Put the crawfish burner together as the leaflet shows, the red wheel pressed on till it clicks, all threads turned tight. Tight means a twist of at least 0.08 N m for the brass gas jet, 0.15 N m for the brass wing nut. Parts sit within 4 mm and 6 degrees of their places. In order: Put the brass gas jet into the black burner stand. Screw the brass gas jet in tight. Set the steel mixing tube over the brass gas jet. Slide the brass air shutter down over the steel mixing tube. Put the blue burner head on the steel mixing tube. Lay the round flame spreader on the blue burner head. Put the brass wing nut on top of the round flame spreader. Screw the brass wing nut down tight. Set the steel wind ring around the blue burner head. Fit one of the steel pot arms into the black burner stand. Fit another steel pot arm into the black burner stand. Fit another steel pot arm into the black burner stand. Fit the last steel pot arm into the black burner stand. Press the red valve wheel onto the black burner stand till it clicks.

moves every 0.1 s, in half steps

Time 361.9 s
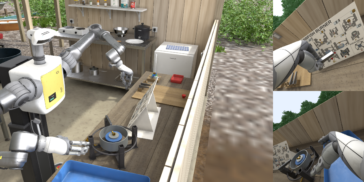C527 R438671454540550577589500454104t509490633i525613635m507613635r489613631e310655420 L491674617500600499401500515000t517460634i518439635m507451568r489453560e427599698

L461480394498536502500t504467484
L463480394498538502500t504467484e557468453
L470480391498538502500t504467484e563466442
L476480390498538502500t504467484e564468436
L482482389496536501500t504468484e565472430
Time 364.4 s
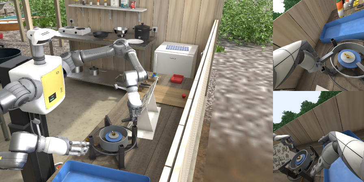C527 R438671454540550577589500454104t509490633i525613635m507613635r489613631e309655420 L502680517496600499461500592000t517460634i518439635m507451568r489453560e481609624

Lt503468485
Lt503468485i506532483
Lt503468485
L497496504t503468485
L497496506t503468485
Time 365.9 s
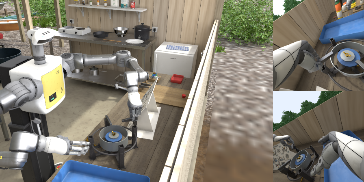C527 R438671454540550577589500454104t509490633i525613635m507613635r489613631e309655420 L502681518496600497463502593000t517460634i518439635m507451568r489453560e484629629

Lt503468485
Lt503468485
Lt503468485
Lt503468485
Lt503468485e501516496
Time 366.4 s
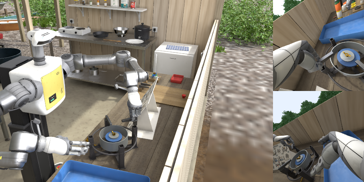C527 R438671454540550577589500454104t509490633i525613635m507613635r489613631e309655420 L502681518496600497463502593000t517460634i518439635m507451568r489453560e484629629

Lt503468485
Lt503468485
L497494504498500498500t503468485
Lt503468485
L497496504t503468485
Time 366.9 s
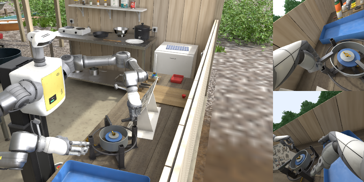C527 R438671454540550577589500454104t509490633i525613635m507613635r489613631e309656420 L502681518497600496464503593000t517460634i518439635m507451568r489453560e484631630

Lt503468485
Lt503468485
Lt503468485
Lt503468485e500514498
L497498504498500500500t503468485
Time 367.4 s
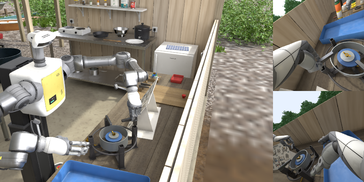C527 R438671454540550577589500454104t509490633i525613635m507613635r489613631e309656420 L502681518497600496464503593000t517460634i518439635m507451568r489453560e484632630

Lt503468485
Lt503468485
L495498503498502500500t503468485
Lt503468485
Lt503468485
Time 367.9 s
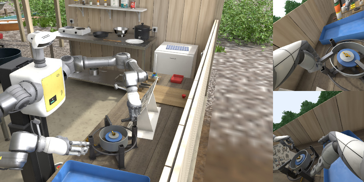C527 R438671454540550577589500454104t509490633i525613635m507613635r489613631e309656420 L502681518497600495464504593000t517460634i518439635m507451568r489453560e484633630

L500498502t503468485
Lt503468485
Lt503468485
Lt503468485
Lt503468485
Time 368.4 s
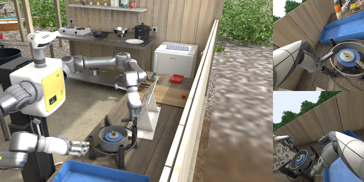C527 R438671454540550577589500454104t509490633i525613635m507613635r489613631e309656420 L502681518497600495464504593000t517460634i518439635m507451568r489453560e484633630

L497496504t503468485
Lt503468485
Lt503468485
Lt503468485
Lt503468485
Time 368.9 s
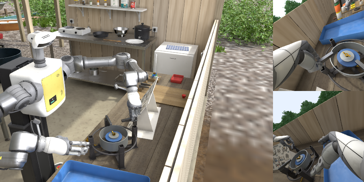C527 R438671454540550577589500454104t509490633i525613635m507613635r489613631e309656420 L502681518497600495464504593000t517460634i518439635m507451568r489453560e484633630

L500498502498500498500t503468485
L500500502497500495500t503468485
L497504504t503468485
L497504504498500498500t503468485
L497508504t503468485
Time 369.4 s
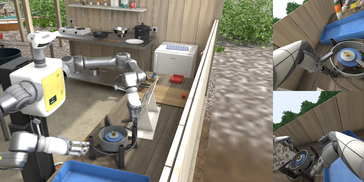C527 R438671454540550577589500454104t509490633i525613635m507613635r489613631e309656420 L502682518499600493464506593000t517460634i518439635m507451568r489453560e483634631

L498512502t503468485
L498524502t503468485
L500534502t503468485
L501542506t502469485
L507542509t502469486
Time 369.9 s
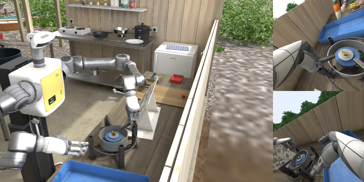C527 R437671453540550577589500454104t509490633i525613635m507613635r489613631e309656420 L500688517500600492465507593000t517459633i518438635m507451568r489453560e484637631

L512534510t504469485i506532483
Lt504469485
Lt504469485
Lt504469485
L520516512t503469485
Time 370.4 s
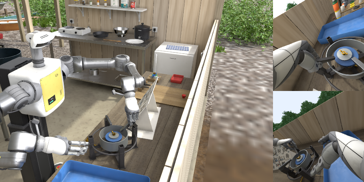C527 R437671454540550577589500454104t509490633i525613635m507613635r489613631e310656419 L499689517499600492465507593000t517459633i518438635m507451568r489453560e484638631

L520504512t503469485
L520490512t503469485
L518480511t503469485
L510472510t503469485
L501468506t503469485
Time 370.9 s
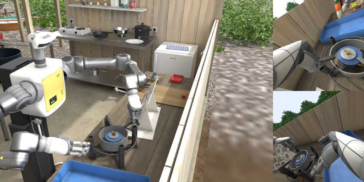C527 R439671454539550577589500454104t509490633i525613635m507613635r489613631e310656419 L503685518499600493464506593000t517459633i517438635m507451568r489453560e484636631

L492464501t503469485
L492472501t503469485
L498482502t503469485
Lt503469485
Lt503469485
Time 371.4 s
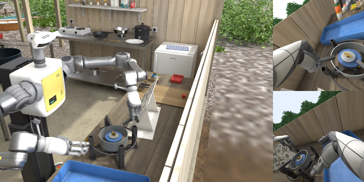C527 R438671454540550577589500454104t509490633i525613635m507613635r489613631e309656420 L502680518499600493464506593000t517459633i517438635m507451568r489453560e483633631

L497498504t503469485
Lt503469485
Lt503469485
Lt503469485
L499498504498496502500t503469485
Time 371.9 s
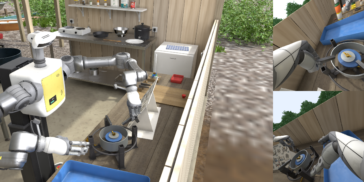C527 R438671454540550577589500454104t509490633i525613635m507613635r489613631e309656420 L502680518499600493464506593000t517459633i517438635m507451568r489453560e483633631

L497498506493488503500t503469485
L497496506489480504500t503469485
L495494507487474506500t503469485
L495496507487474504500t503469485
L495496507489480502500t503469485
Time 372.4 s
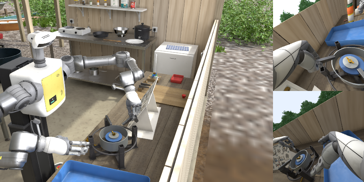C527 R438671454540550577589500454104t509490633i525613635m507613635r489613631e309656420 L502680519498598483446513583000t517459633i517438635m507451568r489453560e483632635

L497496506491486503500t503469485
L497496504496492501500t503469485
L497498504498496500500t503468485
Lt503468485
Lt503468485
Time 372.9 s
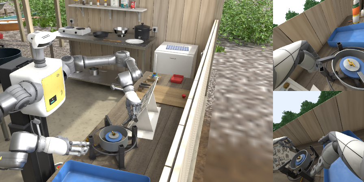C527 R438671454540550577589500454104t509490633i525613635m507613635r489613631e309656420 L501680519498598480442515580000t517460633i517438635m507451568r489453560e482632637

Lt503468485
Lt503468485
L497496504500500502500t503468485
L497498508497500506500t503468484
L496500510497500508500t503468484
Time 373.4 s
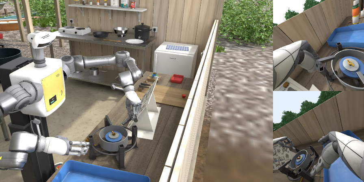C527 R438671454540550577589500454104t509490633i525613635m507613635r489613631e309656420 L501680519496598479442515580000t517460633i517438635m507451568r489453560e482633637

L497502508497500508500t503468485
L497506506t503468485
L497510504t503468485
L497518504t503468485
L497530504t503468484
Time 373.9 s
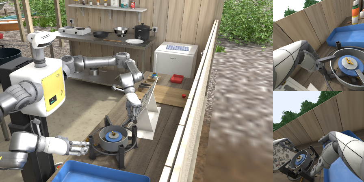C527 R438671454540550577589500454104t509490633i525613635m507613635r489613631e309656420 L501684520493597478441514580000t517460633i517438635m507451568r489453560e482636638

L497536504t503468484
L498532502t503468485
L498524502t503468485
Lt503468485
Lt503468485
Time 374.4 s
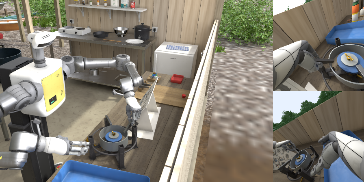C527 R438671454540550577589500454104t509490633i525613635m507613635r489613631e310656420 L501690520493597478441514580000t517460633i517438635m507451568r489453560e482639638

Lt503468485
Lt503468485
L497486504t503468485
L497468504t503468485i506531484
L498448502t503468484
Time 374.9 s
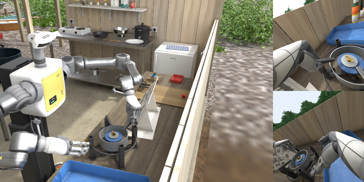C527 R438671454540550577589500454104t509490633i525613635m507613635r489613631e309656420 L501686520493597478441514580000t517460633i518438635m507451568r489453560e482638639

L498432502t503468484
L494426501500494500500t503468484
L486428502502482500500t504468484
L475446502504472499500t504468485
L470470499506466499500t504468485
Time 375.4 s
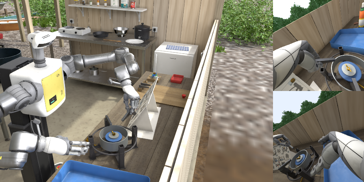C527 R438671454540550577589500454104t509490633i525613635m507613635r489613631e309656420 L498670520496598479430513570000t517459633i518438635m507451568r489453560e482626637

L468488499506464499500t504468485
L470496499506462499500t504468484
L470498499506462499500t504468484
L468498499508462501500t504468484
L468496499508462501500t504468484
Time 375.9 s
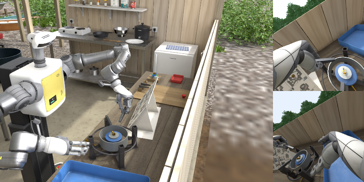C527 R438671454540550577589500454104t509490633i525613635m507613635r489613631e310656420 L490670519502599484410509543000t517459633i518438635m507451568r489453560e482616626

L468496499508462501500t504468485
L468496499508462501500t504468485
L468498499508462503500t504468484
L470498497508462503500t504468484
L470498497508462503500t504468484
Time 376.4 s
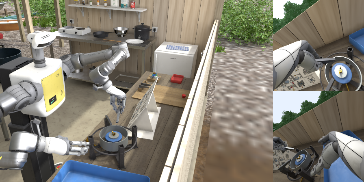C527 R438671454540550577589500454104t509490633i525613635m507613635r489613631e310656420 L483670519505599490401506513000t517459633i518438635m507451568r489453560e480610610

L468498499508462503500t504468485
L468498499505462505500t504468485e483476434
L468498499505462505500t504468484e474458437
L468496499505462505500t504468484e468448438
L470496499505464505500t504468484e467452442
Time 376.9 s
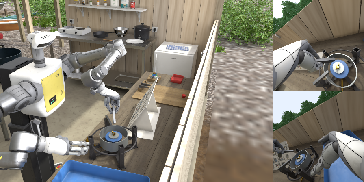C527 R438671454540550577589500454104t509490633i525613635m507613635r489613631e310656420 L475670518503600497403502475000t517459633i518438635m507451568r489453560e475602595

L474496500505466505500t504468485e468462448
L478496500503470505500t504468485e473472457
L482496501501476504500t504468485e479482466
L488496502502484502500t504468484e486486477
L491498503502492502500t504468484e489488484
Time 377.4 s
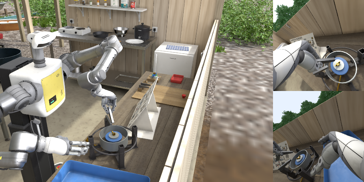C527 R438671454540550577589500454104t509490633i525613635m507613635r489613631e310656420 L470670517501600500411501454000t517459633i518438635m507451568r489453560e469594585

Lt504468484e491490490
L497496504500498500500t504468485
Lt504468485
Lt504468484
Lt504468484
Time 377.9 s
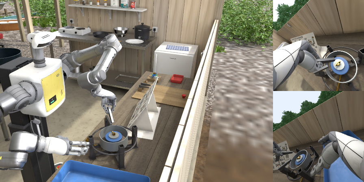C527 R438671454540550577589500454104t509490633i525613635m507613635r489613631e310656420 L470669518500600500412500453000t517459633i518438635m507451568r489453560e468593585

L498498502t504468484e491488494
Lt504468485e471460489
Lt504468485e456440484
Lt504468484e450438481
Lt504468484e447442479
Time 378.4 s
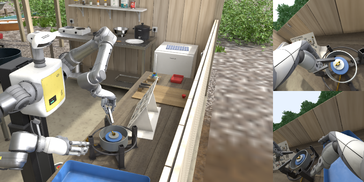C527 R438671454540550577589500454104t509490633i525613635m507613635r489613631e310656420 L470670517500600500412500453000t517459633i518438635m507451568r489453560e460582582

Lt504468484e455454480
Lt504468484
Lt504468484
Lt504468484
Lt504468484
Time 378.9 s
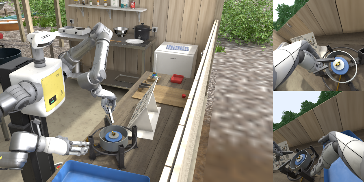C527 R438671454540550577589500454104t509490633i525613635m507613635r489613631e310656420 L470670517500600500412500453000t517459633i518438635m507451568r489453560e454576580

Lt504468484
Lt504468484 B500496500
Lt504468484 B498486500
Lt504468484 B497472500
Lt504468484 B496462501
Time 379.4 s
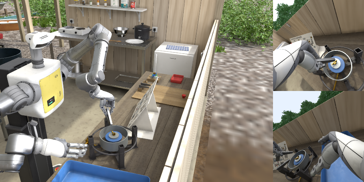C527 R436671447540550577589500454104t509490633i525613635m507613635r489613631e308656414 L467670511500600500412500453000t517459633i518438635m507451568r489453560e452576574

L493496491t504468484 B496460501
Lt504468484 B496465500
Lt504468484 B497476500
Lt504468484
Lt504468484
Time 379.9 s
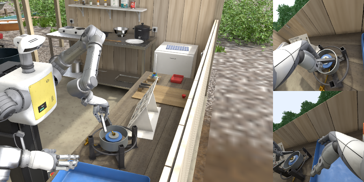C527 R431671434539550577589500454104t509490633i525613635m507613635r489613631e303655400 L462669497501600500412501453000t517459633i518438635m507451568r489453560e447576561

Lt504468484
Lt504468484
Lt504468484
Lt505468484
Lt505468484
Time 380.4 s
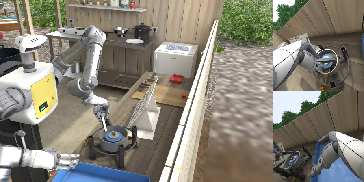C527 R431671434540550577589500454104t509490633i525613635m507613635r489613631e303656400 L462670498500600500412501453000t517459633i518438635m507451568r489453560e447576561

Lt505468484
Lt505468484
Lt505468484
Lt505468484
L490498498500488500500t505468484
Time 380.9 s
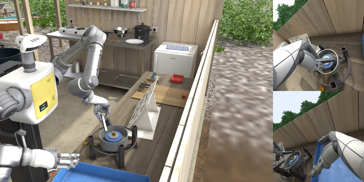C527 R431671434539550577589500454104t509490633i525613635m507613635r489613631e303656400 L463670498500600500412500452000t517459633i518438635m507451568r489453560e447576561

L478500496500472498500t505468484
L467504492502454498500t505468484
L457506489502440498500t505468484
L454508486502434498500t505468484
L454508486502432498500t505468484
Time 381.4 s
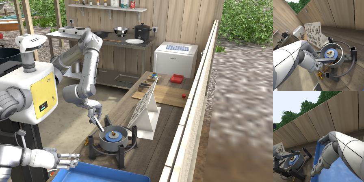C527 R431671434539550577589500454104t509490633i525613635m507613635r489613631e303656400 L453671495502600502445503416000t517459633i518438635m507451568r489453560e443580549

L454508486504430499500t505468484e512560453
L453508488504430499500t505468484e526574464
L455512488504430501500t505468484e523568471
L455514488504430501500t505468484e518562477
L455516488502434500500t505468484
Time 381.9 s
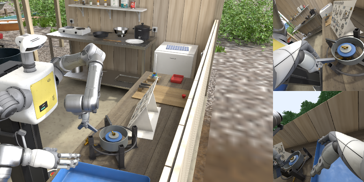C527 R431671434539550577589500454104t509490633i525613635m507613635r489613631e303656400 L441675491500600507507507400000t517459633i518438635m507451568r489453560e447596540

L457520489502440502500t505468484
L467524492502452502500t505468484
L478526496502466502500t505468484
L488522498500480500500t505468484
L494514501t505468484
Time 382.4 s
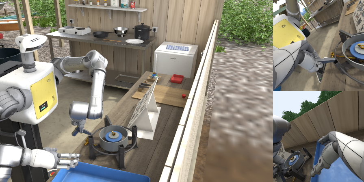C527 R431671434539550577589500454104t509490633i525613635m507613635r489613631e303656400 L435681489497600508539508408000t517459633i518438635m507451568r489453560e450604539

L495506503498498500500t505468484
Lt505468484
Lt505468484
L500496502500500502500t505468484
Lt505468484
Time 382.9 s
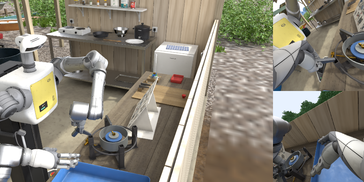C527 R431671434539550577589500454104t509490633i525613635m507613635r489613631e303656400 L435682489497600507539508408000t517459633i518438635m507451568r489453560e451605539

Lt505468484
L497502504t505468484
L497510504t505468484
L497514504t505468484
L498514502t505468484
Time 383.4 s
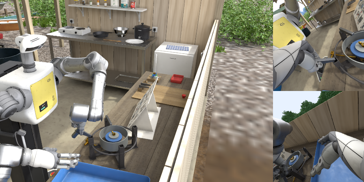C527 R431671434539550577589500454104t509490633i525613635m507613635r489613631e303656400 L435685489497600507539508408000t517459633i518438635m507451568r489453560e451606538

L496514501t505468484
L490514498t505468484
L488512498t505468484
L488512498t505468484
L490514500t505468484
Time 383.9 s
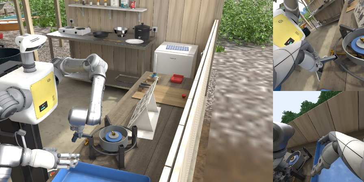C527 R431671434539550577589500454104t509490633i525613635m507613635r489613631e303656400 L433689488497600507539508408000t517459633i518438635m507451568r489453560e450609537

L490516500t505468484e501522492
L492518501t505468484e503524494
L494518501t505468484e501522492
L496516501t505468484
L498516502t505468484
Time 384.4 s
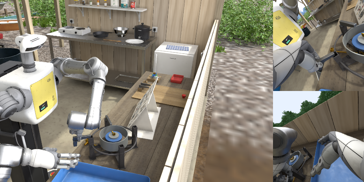C527 R431671434539550577589500454104t509490633i525613635m507613635r489613631e303656400 L431694488497600508539508408000t517459633i518438635m507451568r489453560e451613535

L497518504t505468484
L499518504t505468484
L499498504t505468484
L500466502t505467484
L499444504t505467484
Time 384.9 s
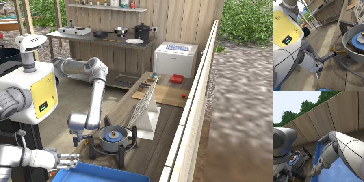C527 R431671434539550577589500454104t509490633i525613635m507613635r489613631e303656400 L432692488497600507539508408000t517459633i518438635m507451568r489453560e451613536

L497434504t505468484
L505432507t505468484
L513438508t505468484
L528458515t505467484
L543484521t505467484
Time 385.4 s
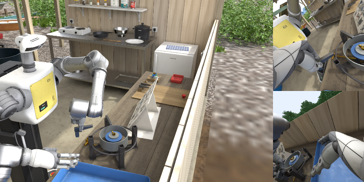C527 R431671434539550577589500454104t509490633i525613635m507613635r489613631e303656400 L436678490496600507539508408000t517459633i518438635m507451568r489453560e452605540

L552498527t505467484
L552502527t505468484
L545500524t505467484
L537500520t505467484
L526500515t505467484
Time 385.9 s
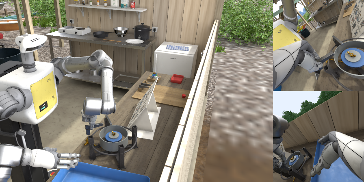C527 R431671434539550577589500454104t509490633i525613635m507613635r489613631e303656400 L449679495496600507539508408000t517459633i518438635m507451568r489453560e456606546

L516500511t505467484
L507498507t505467484
Lt506467484
Lt506467484
Lt506467484
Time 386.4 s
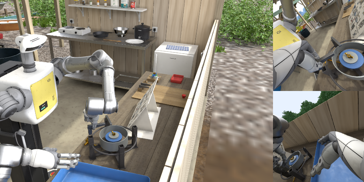C527 R431671434539550577589500454104t509490633i525613635m507613635r489613631e303656400 L450679496496600507539508408000t517459633i518438635m507451568r489453560e457606547

Lt506467484
L498500502501498496500t506467484
L496506501501496492500t506467484e490498486
L496512501501496492500
L496516501501498494500
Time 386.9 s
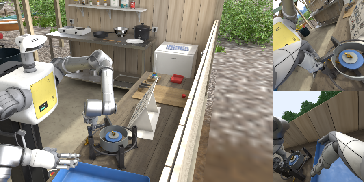C527 R431671434539550577589500454104t509490633i525613635m507613635r489613631e303656400 L450682495501600508542507409000t517459633i518438635m507451568r489453560e456606545

L497516504
L499514504
L499522504
L498532502
L498534502
